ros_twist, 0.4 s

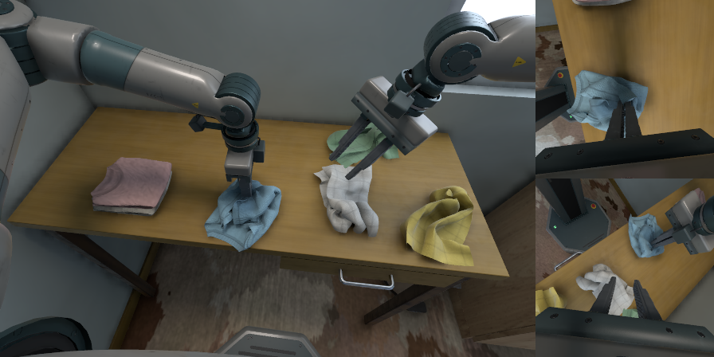R 495 -106 997, 0 34 -94, 70 67 24, 40. L 484 104 882, 0 0 -100, 100 4 0, 4. Base. Head 7 53. Camera 129 8 1410, 60 7 -80, 12 -99 0

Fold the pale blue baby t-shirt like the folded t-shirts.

right_twist: {linear: {x: 0.000, y: 0.000, z: 0.000}, angular: {x: 0.00, y: 0.00, z: 0.00}}
right_gripper: {position: 0.040}
left_twist: {linear: {x: 0.000, y: 0.001, z: 0.003}, angular: {x: 0.00, y: 0.00, z: 0.00}}
left_gripper: {position: 0.030}
cmd_vel: {linear: {x: 0.000, y: 0.000}, angular: {z: 0.000}}
head: {pan: 0.00, tilt: 0.00}
